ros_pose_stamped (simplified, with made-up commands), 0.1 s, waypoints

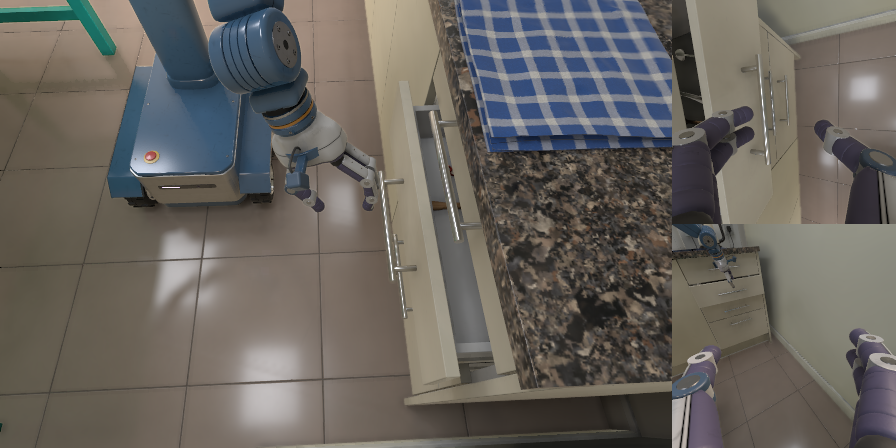R 603 -330 197, 46 85 -24, 88 -48 -1, 126, tips 0 -75 146, 12 74 147, -12 74 147. L 670 471 119, 23 37 -90, -10 -91 -40, 62, tips 0 40 145, 12 -39 147, -12 -39 147. Camera 948 457 602, -44 1 -90, 3 100 -1
right_pose: {position: {x: 0.6034, y: -0.3297, z: 0.1968}, orientation: {x: -0.680, y: -0.400, z: -0.527, w: 0.317}}
right_gripper: {position: 0.1261}
right_thumb: {thumb_x: 0.0000, thumb_y: -0.0749, thumb_z: 0.1456}
right_index: {index_x: 0.0115, index_y: 0.0736, index_z: 0.1467}
right_middle: {middle_x: -0.0115, middle_y: 0.0736, middle_z: 0.1467}
left_pose: {position: {x: 0.6701, y: 0.4715, z: 0.1194}, orientation: {x: -0.973, y: 0.072, z: -0.102, w: 0.197}}
left_gripper: {position: 0.0618}
left_thumb: {thumb_x: 0.0000, thumb_y: 0.0401, thumb_z: 0.1454}
left_index: {index_x: 0.0115, index_y: -0.0388, index_z: 0.1465}
left_middle: {middle_x: -0.0115, middle_y: -0.0388, middle_z: 0.1465}

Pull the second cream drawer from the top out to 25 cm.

right_pose: {position: {x: 0.6033, y: -0.3303, z: 0.1965}, orientation: {x: -0.681, y: -0.399, z: -0.526, w: 0.317}}
left_pose: {position: {x: 0.6751, y: 0.4884, z: 0.1008}, orientation: {x: -0.961, y: 0.023, z: -0.070, w: 0.267}}
left_gripper: {position: 0.0623}
left_thumb: {thumb_x: 0.0000, thumb_y: 0.0409, thumb_z: 0.1456}
left_index: {index_x: 0.0115, index_y: -0.0393, index_z: 0.1465}
left_middle: {middle_x: -0.0115, middle_y: -0.0393, middle_z: 0.1465}
